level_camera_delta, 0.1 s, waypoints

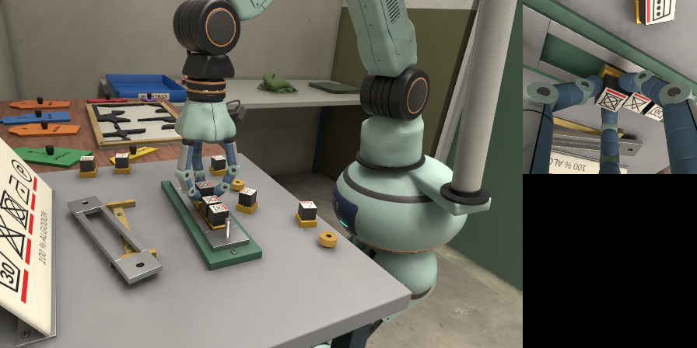R -73 267 543, 1 100 -4, 45 -4 -89, 20, tips 0 -15 145, 16 9 146, -18 10 146. Base. Camera 323, 3 39 92, 100 -8 0

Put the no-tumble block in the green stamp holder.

R501505500502500500486t500522487i466485476m533484476 B500501500
